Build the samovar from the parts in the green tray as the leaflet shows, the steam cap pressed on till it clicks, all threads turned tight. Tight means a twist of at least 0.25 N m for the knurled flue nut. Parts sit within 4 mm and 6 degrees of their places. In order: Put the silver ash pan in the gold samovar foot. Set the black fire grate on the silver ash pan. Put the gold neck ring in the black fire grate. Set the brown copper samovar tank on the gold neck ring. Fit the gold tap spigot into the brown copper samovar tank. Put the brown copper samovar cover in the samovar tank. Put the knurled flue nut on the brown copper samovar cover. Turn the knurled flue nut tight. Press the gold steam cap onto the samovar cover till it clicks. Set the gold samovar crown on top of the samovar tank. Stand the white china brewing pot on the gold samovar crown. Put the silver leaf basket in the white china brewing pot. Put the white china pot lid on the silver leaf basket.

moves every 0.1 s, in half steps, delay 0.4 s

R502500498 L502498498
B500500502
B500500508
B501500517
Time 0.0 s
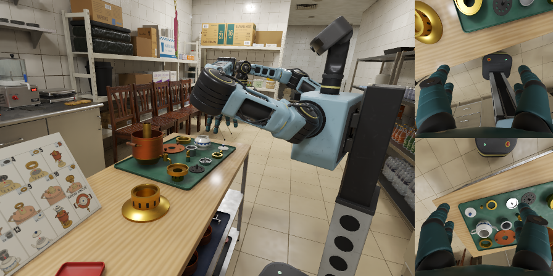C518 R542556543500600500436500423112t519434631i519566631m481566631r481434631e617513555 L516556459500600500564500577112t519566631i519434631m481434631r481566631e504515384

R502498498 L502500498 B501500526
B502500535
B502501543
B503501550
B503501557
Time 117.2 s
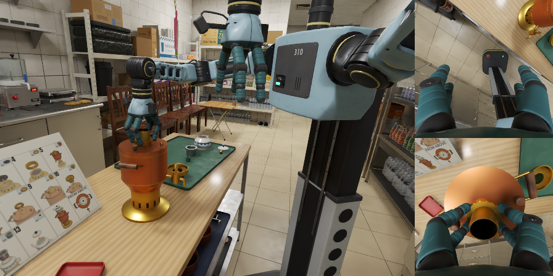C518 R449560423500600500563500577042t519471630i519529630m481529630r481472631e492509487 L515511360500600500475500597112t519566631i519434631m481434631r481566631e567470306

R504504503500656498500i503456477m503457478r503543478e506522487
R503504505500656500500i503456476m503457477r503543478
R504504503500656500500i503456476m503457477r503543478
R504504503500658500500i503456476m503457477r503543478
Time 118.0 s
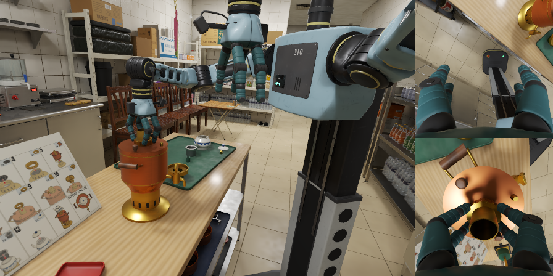C518 R449560423499600500572501431042t519471630i519529630m481529630r481471631e493514485 L515511360500600500475500597112t519566631i519434631m481434631r481566631e567470306

Ri503456476m503457477r503543478
Ri503456476m503457477r503543478
Ri503456477m503457478r503543478
Ri503456476m503457477r503543478
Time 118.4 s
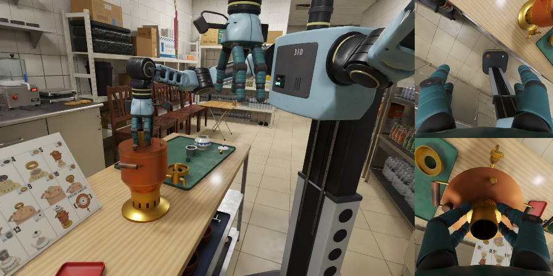C518 R449560423499600500504500400042t519472630i519529630m481529630r481471631e494516484 L515511360500600500475500597112t519566631i519434631m481434631r481566631e567470306

Ri503456476m503457477r503543478
Rt499521494i502465485m502466486r502534486
Rt500507499i501487497m501487497r501512497
Rt500499500i500501500m500501500r500499500
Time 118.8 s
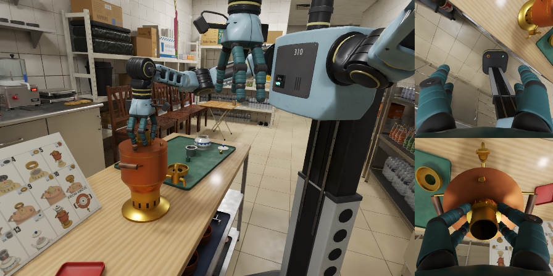C518 R449560423499600501483500401042t519472630i519529630m481529630r481472631e494517484 L515511360500600500475500597112t519566631i519434631m481434631r481566631e567470306

Rt500497500i500503500m500503500r500497500
Rt500495500i500504500m500505500r500496500
R504504503t499492500i500507500m500508500r500492500
Rt499493501i500507501m500508501r500492501
Rt499496501i500504501m500504501r500495501
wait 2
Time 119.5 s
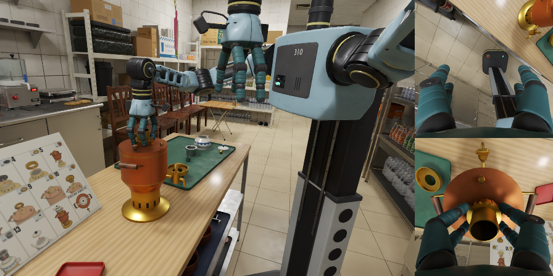C518 R449560423500600501483501401049t519468630i519533630m481532630r481468631e494517484 L515511360500600500475500597112t519566631i519434631m481434631r481566631e567470306

R502498502500496500500r500501500
R502494502500468500500
R502488502500436500500
R502484502500398500500
R502484502500372500500
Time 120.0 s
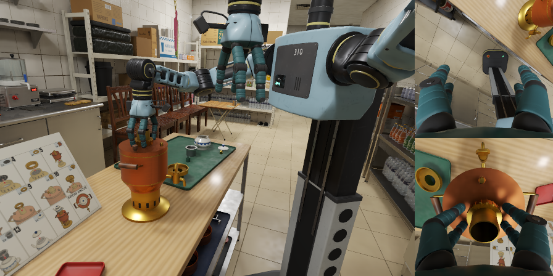C518 R449561423500600501483501401061t518461631i519539631m481539631r481461631e494517484 L515511360500600500475500597112t519566631i519434631m481434631r481566631e567470306

R502488502500354500500
R502492502500348500500
R504494503500344500500
R504496501500344500500
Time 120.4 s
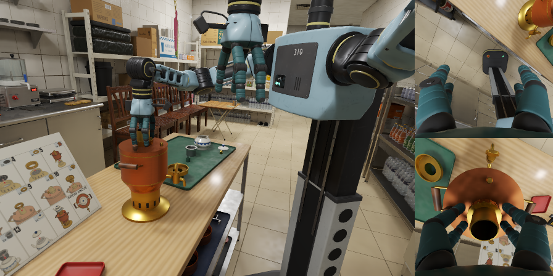C518 R449560423500600500509501400061t518462631i519539631m481538631r481462631e494516485 L515511360500600500475500597112t519566631i519434631m481434631r481566631e567470306

R504496501500344500500
R502498502502344500500
R502498502500344500500
R502500502500342500500
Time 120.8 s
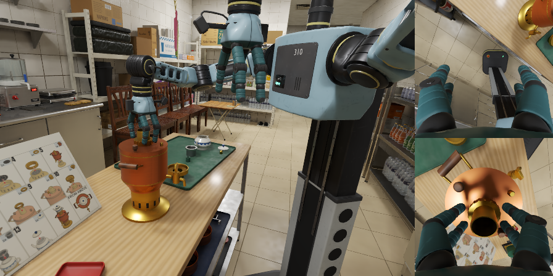C518 R449558423500600500577500436061t518462631i519539631m481538631r481462631e493513486 L515511360500600500475500597112t519566631i519434631m481434631r481566631e567470306

R502500502500342500500
R502498502500344502500
R502498502500344502500
R502498502500344502500
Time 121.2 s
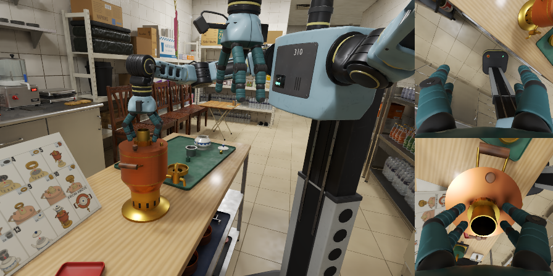C518 R449558423500600500599500513061t518462631i519539631m481538631r481462631e492510487 L515511360500600500475500597112t519566631i519434631m481434631r481566631e567470306

R504498503500344500500
R504500503500344500500
R502500502500344500500
R502500502500342500500
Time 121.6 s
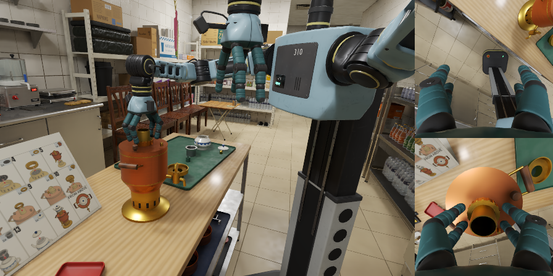C518 R449558423500600500557500582061t518462631i519539631m481538631r481462631e492508487 L515511360500600500475500597112t519566631i519434631m481434631r481566631e567470306

R502498502500342500500e499496496
R502498502500342500500
R502500500500344500500
R502500502500344500500
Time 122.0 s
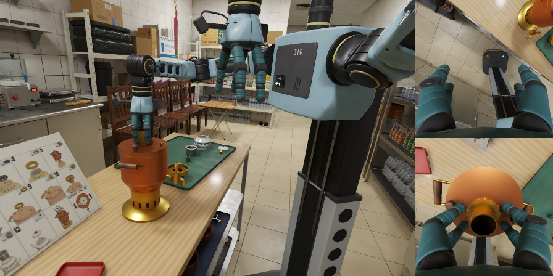C518 R449558423500600500477500597061t518462631i519539631m481538631r481462631e491506488 L515511360500600500475500597112t519566631i519434631m481434631r481566631e567470306

R502504502500344500500
R502508502500346500500
R502510502500358500500
R504510503500378500500
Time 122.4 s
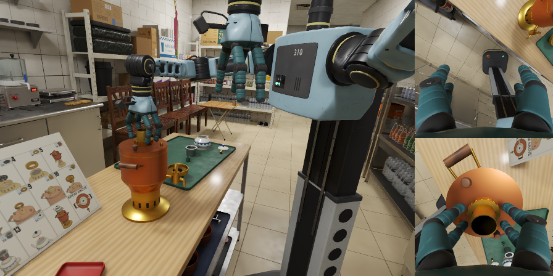C518 R449558423500600500412500548061t518462631i519539631m481538631r481462631e491505487 L515511360500600500475500597112t519566631i519434631m481434631r481566631e567471306

R504506503500416500500
R502502502500452500500
R502500500
hold
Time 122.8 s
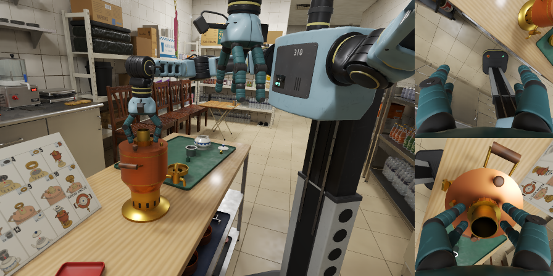C518 R449559423500600500405500469061t518462631i519539631m481538631r481462631e491504488 L515511360500600500475500597112t519566631i519434631m481434631r481566631e567471306

hold
hold
Rt500506500i500494500m500494500r500506500
Rt500512500i500488500m500488500r500512500
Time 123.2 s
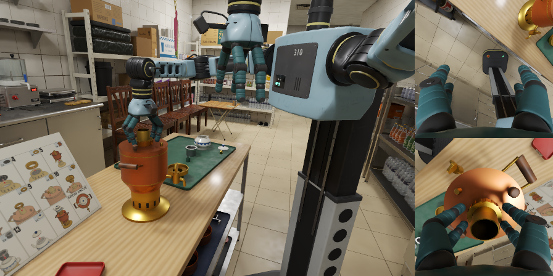C518 R449560423500600500422500437061t518462631i519539631m481538631r481462631e491504488 L515511360500600500475500597112t519566631i519434631m481434631r481566631e567471306

Rt500512500i500488500m500488500r500512500
Rt500504499i500493499m500493499r500507499
Rt500513496i500479494m500478494r500521494
Rt500524491i500462484m500462484r500538484
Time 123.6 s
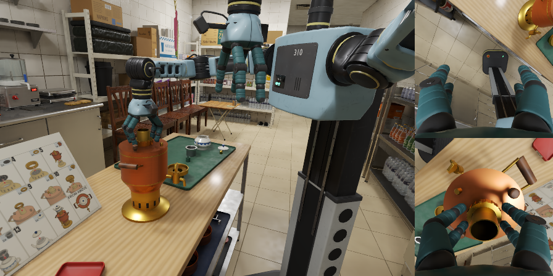C518 R449560423500600500423500437056t518464631i519536631m481536631r481464631e491504487 L515511360500600500475500597112t519566631i519434631m481434631r481566631e567471306

R502498502500506500500t500530487i500455476m500454476r500545476
R502500502500532500500t500529488i500456477r500544477
R502502502500564500500
R502502502500602500500
R502502502498628500500
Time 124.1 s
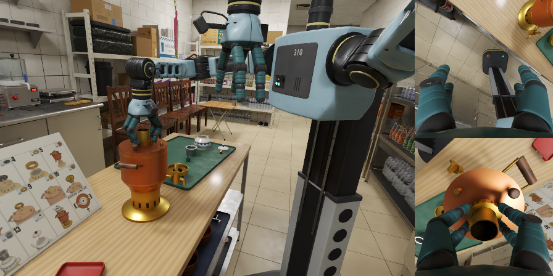C518 R449560423500600501423500437042t518472630i519529631m481530631r481471631e491504487 L515511360500600500475500597112t519566631i519434631m481434631r481566631e567471306

R502502502498646500500
R502502502498652500500
R502502502500656500500
R502502502500656500500
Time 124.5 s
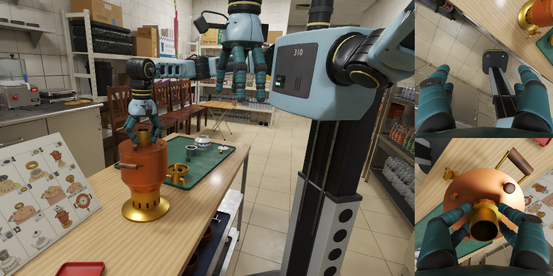C518 R449560423500600501409500459040t519473630i519529631m481529631r481472631e491504487 L515511360500600500475500597112t519566631i519434631m481434631r481566631e567471306

R503502505500656500500
R503502505498656500500
R503502505498656500500e504520499
R503502505498658500500
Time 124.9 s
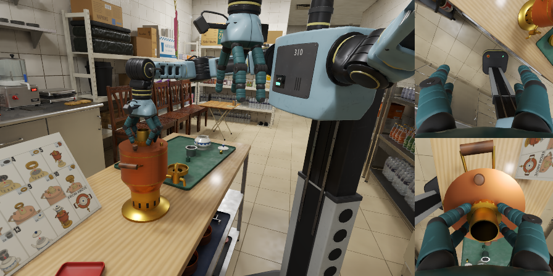C518 R449560423500600500406500535040t519473630i519529631m481529631r481472631e491505487 L515511360500600500475500597112t519566631i519434631m481434631r481566631e567471306

R503502505500658500500
R504502503500656500500
R504502503500656500500
R504502503500656500500
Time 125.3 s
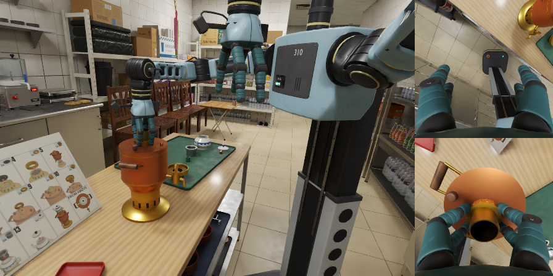C518 R449560423500600500463500593040t519472630i519529631m481529631r481472631e491507487 L515511360500600500475500597112t519566631i519434631m481434631r481566631e567471306

R504502503500656500500
R504502503500656500500
R504502503500656500500
R504502503500658500500
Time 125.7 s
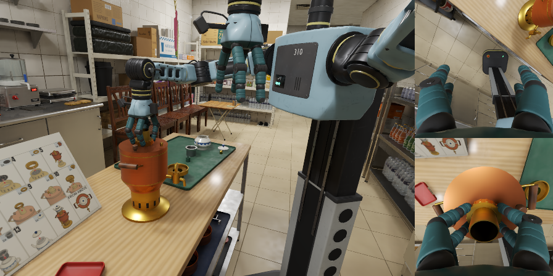C518 R449561423500600500544500590040t519472630i519529631m481529631r481472631e492509487 L515511360500600500475500597112t519566631i519434631m481434631r481566631e567470306

R504502503500658500500
R504502503500656500500
R504502503500656500500
R504502503500656500500
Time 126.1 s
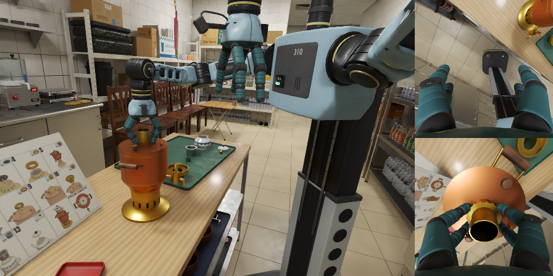C518 R449561423500600500596500528040t519472630i519529631m481529631r481472631e492511486 L515511360500600500475500597112t519566631i519434631m481434631r481566631e567470306

R504502503500656500500
R504502503500654500500e508524487
R504502503500642500500
R504502503500622500500
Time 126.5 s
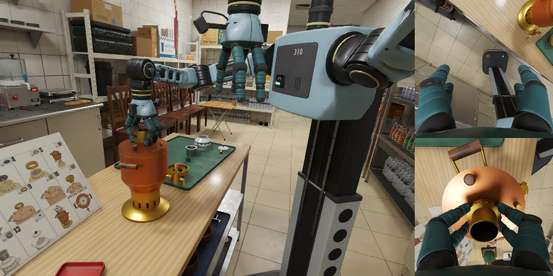C518 R449561423500600500585500448040t519472630i519529631m481529631r481472631e493513486 L515511360500600500475500597112t519566631i519434631m481434631r481566631e567470306

R504502503500584500500
R502502502500548500500
Rt499527489i501456477m501456477r501543477
Ri501456477m501456477r501543477
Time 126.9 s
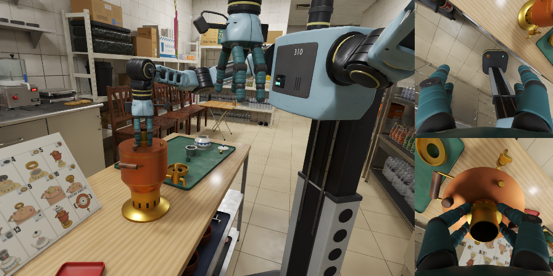C518 R449561423500600500521500402040t519472630i519529631m481529631r481472631e494516485 L515511360500600500475500597112t519566631i519434631m481434631r481566631e567470306

Ri501456477m501456477r501543477
Ri501456478m501456477r501543477
Rt499521493i501465485m501465485r501535485
Rt500507498i500487497m500487497r500513497
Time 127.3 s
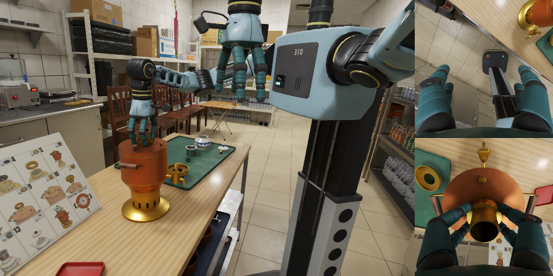C518 R449561423500600500484500401040t519473630i519529631m481529631r481472631e495518484 L515511360500600500475500597112t519566631i519434631m481434631r481566631e567470306

Rt500499500i500501500m500501500r500499500
Rt500497500i500503500m500503500r500497500
Rt500496500i500504500m500505500r500496500
Rt500492501i500508500m500508500r500492500
Rt499491501i500508500m500507500r500492500
R504498501t499495501i500505500m500504500r500495500
Ri500501500
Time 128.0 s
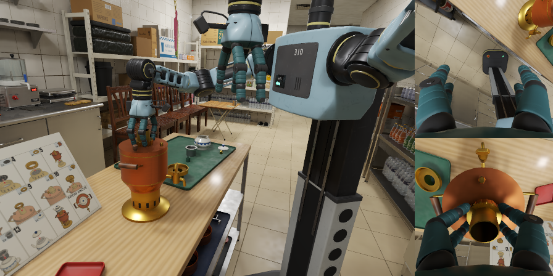C518 R449561423500600500483500401045t519470630i519531631m481531631r481469631e495518484 L515511360500600500475500597112t519566631i519434631m481434631r481566631e567470306

hold
R502498502500494500500
R502494502500468500500
R502488502500436500500
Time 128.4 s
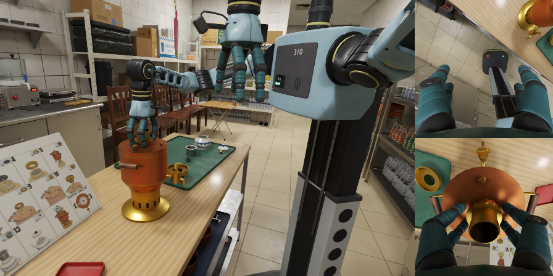C518 R449561423500600500484500401061t519461631i519539631m481538631r481462631e495518484 L514511360500600500475500597112t519566631i519434631m481434631r481566631e567470306

R502484502500398500500
R504484503500372500500
R502486502500356500500
R504492503500348500500
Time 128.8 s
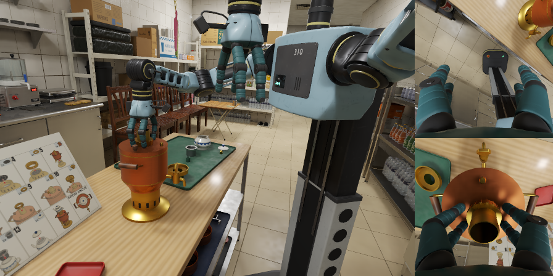C518 R449561423500600500487500401061t518462631i519539631m481538631r481462631e495518484 L515511360500600500475500597112t519566631i519434631m481434631r481566631e567470306

R502494502500344500500
R502498502500344500500
R502498502500344500500
R502498502500344502500
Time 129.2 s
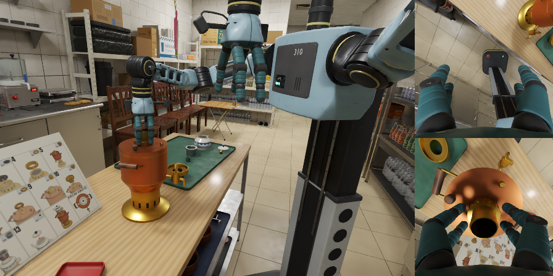C518 R449559423500600500545500411061t518462631i519539631m481538631r481462631e493515485 L515511360500600500475500597112t519566631i519434631m481434631r481566631e567470306

R504498503500344502500
R502498502500344502500
R504498503500344500500
R502500502500344500500
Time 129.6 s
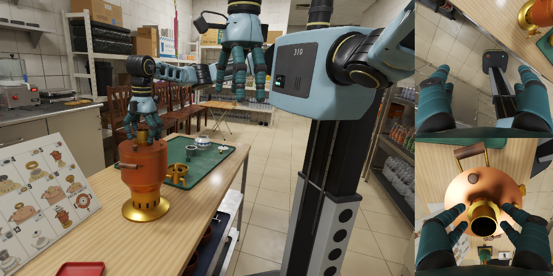C518 R449558423500600500596500473061t518462631i519539631m481538631r481462631e493512486 L515511360500600500475500597112t519566631i519434631m481434631r481566631e567470306

R502498500500344500500
R502500500500342502500
R502498502500342502500
R504498503500344502500
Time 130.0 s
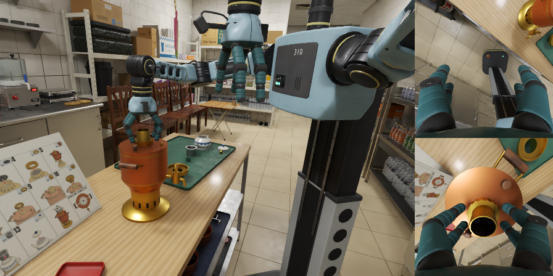C518 R449558423500600500585500553061t518462631i519538631m481538631r481462631e492509487 L515511360500600500475500597112t519566631i519434631m481434631r481566631e567470306

R502498502500344500500
R504500503500344500500
R502498502500344500500
R502498502500344500500
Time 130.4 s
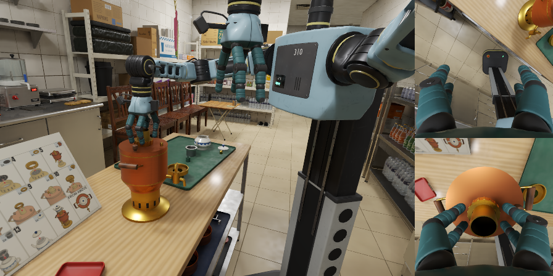C518 R449558423500600500518500598061t518462631i519538631m481538631r481462631e491507487 L515511360500600500475500597112t519566631i519434631m481434631r481566631e567470306

R502500502500344500500
R502502502500344500500
R502504502500344500500
R502508502500346500500
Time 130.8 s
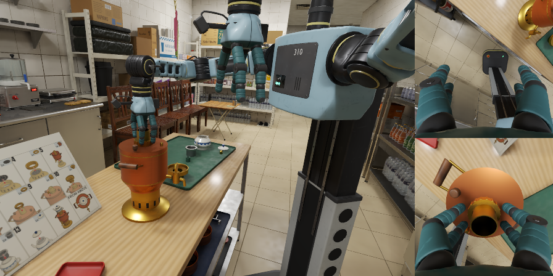C518 R449558423500600500439500580061t518462631i519538631m481538631r481462631e491505488 L515511360500600500475500597112t519566631i519434631m481434631r481566631e567470306

R502508502500358500500
R502510502500378500500
R502506502500416500500
R502504502500452500500
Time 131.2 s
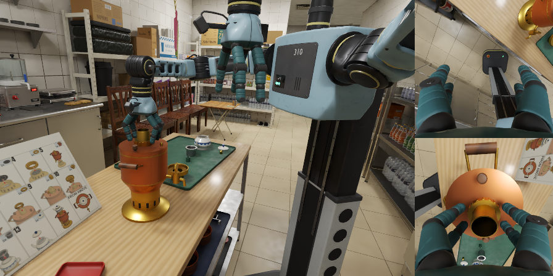C518 R449559423500600500400500509061t518462631i519538631m481538631r481462631e491504488 L515511360500600500475500597112t519566631i519434631m481434631r481566631e567470306

hold
hold
hold
hold
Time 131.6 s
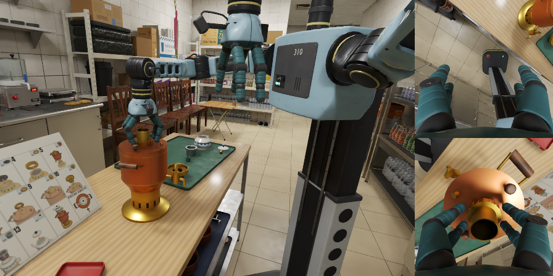C518 R449560423500600500417500444061t518462631i519538631m481538631r481462631e491503488 L515511360500600500475500597112t519566631i519434631m481434631r481566631e567470306

Rt500506500i500494500m500494500r500506500
Rt500512500i500488500m500488500r500512500
Rt500512500i500488500m500488500r500512500
Rt500507499i500488499m500488499r500512499
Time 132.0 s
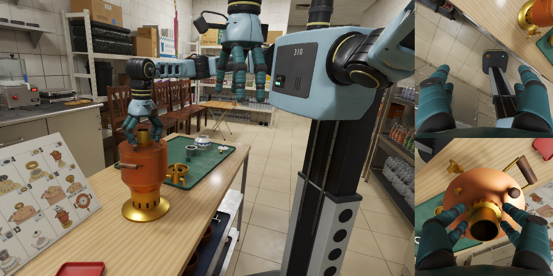C518 R449560423500600500423500437061t518462631i519538631m481538631r481462631e491503488 L515511360500600500475500597112t519566631i519434631m481434631r481566631e567470306

Rt500517494i500472491m500472491r500527491
Rt500528489i500457480m500457480r500541481
R504498503500506500500t500530488i500455477m500455477r500543478
R504500503500532500500e501512494
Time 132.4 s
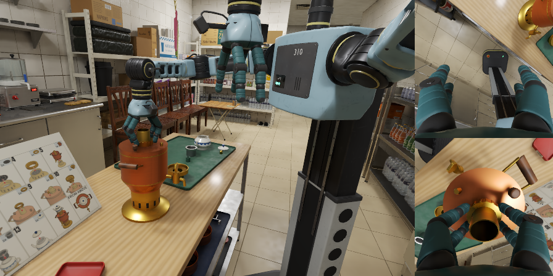C518 R449560423500600500422500437045t518470631i519531631m481531631r481471631e491503488 L515511360500600500475500597112t519566631i519434631m481434631r481566631e567470306

R504502503500564500500
R504502501500602500500
R504502501500628500500t499528489
R504502503498646500500
R502502502498652500500
R502502502498656500500
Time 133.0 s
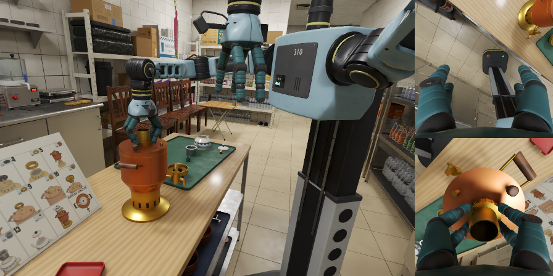C518 R449561423500600500415500447041t519472630i519529631m481529631r481472631e491504488 L515511360500600500475500597112t519566631i519434631m481434631r481566631e567470306

R502502502500656500500
R502502502500658500500
R502502502498658500500
R502502502498658500500
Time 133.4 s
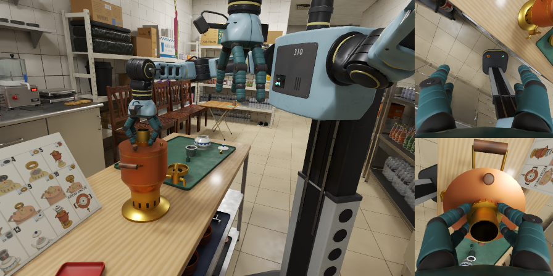C518 R449561423500600500401500515041t519472630i519529631m481529631r481472630e491506487 L515511360500600500475500597112t519566631i519434631m481434631r481566631e567470306

R502502502498656500500
R502502502498656500500
R502502502500656500500
R504502503500658500500
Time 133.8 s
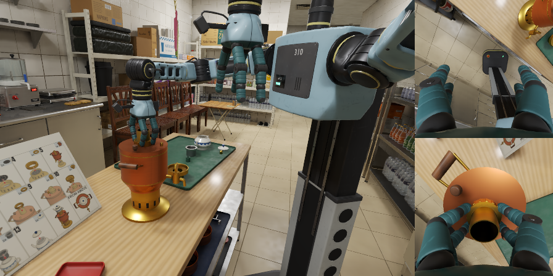C518 R449561423500600500445500583041t519472630i519529631m481529631r481472630e491507487 L515511360500600500475500597112t519566631i519434631m481434631r481566631e567470306

R503502505500658500500
R503502505500658502500
R503502505500656502500
R503502505500656500500
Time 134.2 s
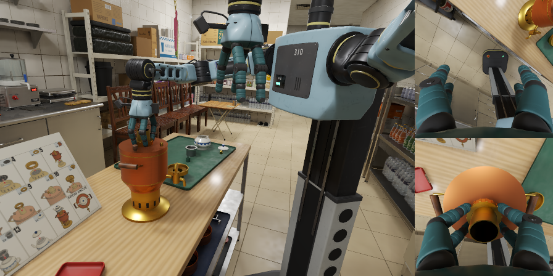C518 R449561423500600500524500597041t519472630i519529631m481529631r481472630e492509487 L515511360500600500475500597112t519566631i519434631m481434631r481566631e567470306

R503502505498656500500e505524491
R504502503498658500500
R504502503500658500500
R504502503500658500500
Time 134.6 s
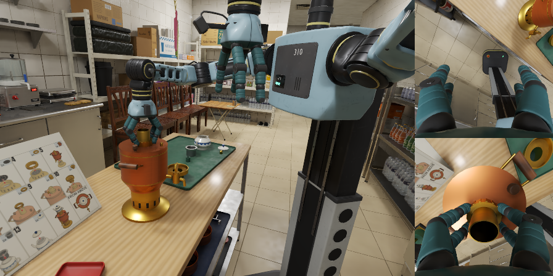C518 R449561423500600500588500547041t519472630i519529630m481528631r481472630e492511487 L515511360500600500475500597112t519566631i519434631m481434631r481566631e567470306

R504502503500656500500
R504502503500656500500
R504502503500654500500
R504502503500642500500
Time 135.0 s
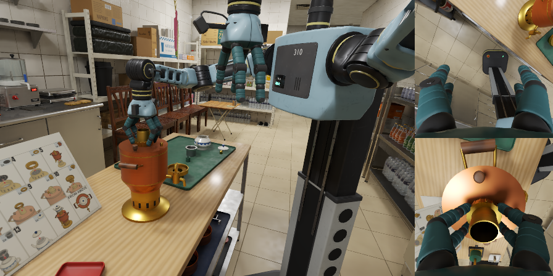C518 R449561423500600500594500467041t519472630i519529630m481528631r481472630e493514486 L515511360500600500475500597112t519566631i519434631m481434631r481566631e567470306

R504502503500624500500
R504502503500586500500
hold
hold
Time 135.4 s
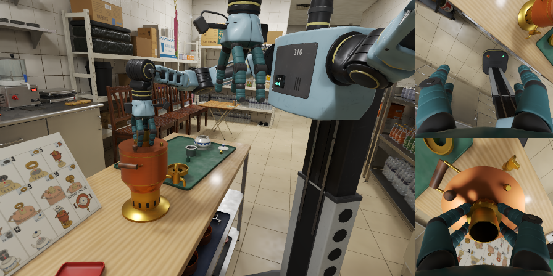C518 R449561423500600500539500408041t519472630i519529630m481529631r481472630e494516485 L515511360500600500475500597112t519566631i519434631m481434631r481566631e567470306

hold
hold
hold
Rt499521493i501465485m501465485r501534486
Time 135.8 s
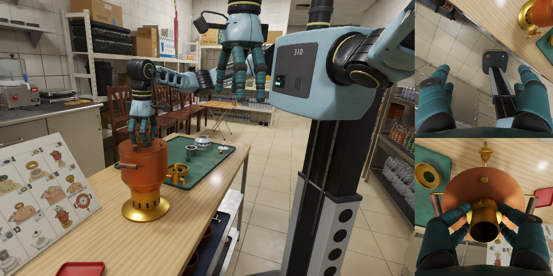C518 R449561423500600500486500401041t519472630i519529630m481529631r481472630e495518484 L515511360500600500475500597112t519566631i519434631m481434631r481566631e567470306

Rt500507498i500487497m500487497r500512497
Rt500499500i500501500m500501500r500499500
Rt500497500i500503500m500503500r500497500
Rt500496500i500505500m500505500r500496500
Rt500492501i500508500m500508500r500491500
Ri500508500m500508500r500491500
Ri500504500m500505500r500494500
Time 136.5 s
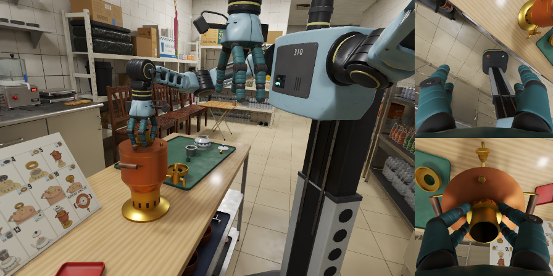C518 R449561423500600500483500401044t519471630i519530630m481530631r481471631e495518484 L515511360500600500475500597112t519566631i519434631m481434631r481566631e567470306

Rt499499500m500501500r500498500
hold
R502498500500496500500
R502494502500468500500
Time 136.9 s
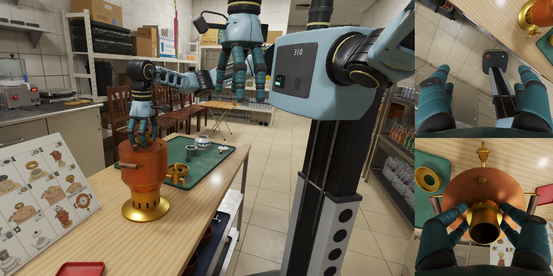C518 R449561423500600500484500401058t519463631i519538631m481537631r481464631e495518484 L515511360500600500475500597112t519566631i519434631m481434631r481566631e567470306

R502488502500434500500
R502484502500396500500
R504484503500370500500
R504486503500354500500
R502492502500346500500
